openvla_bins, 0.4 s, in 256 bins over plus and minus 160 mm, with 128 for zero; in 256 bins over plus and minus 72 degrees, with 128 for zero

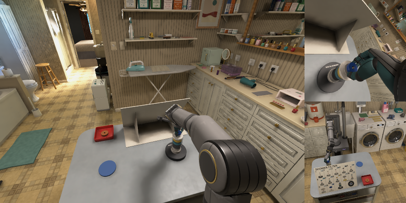R 139 166 729, -2 87 50, 58 -40 71, 23, tips 12 21 104, 18 58 106, 3 56 105. Base. Camera 1537, 0 -86 -51

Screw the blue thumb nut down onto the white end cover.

128 128 129 128 200 170 27 128 128 128 128 128 128 128 128 128 128 128 128
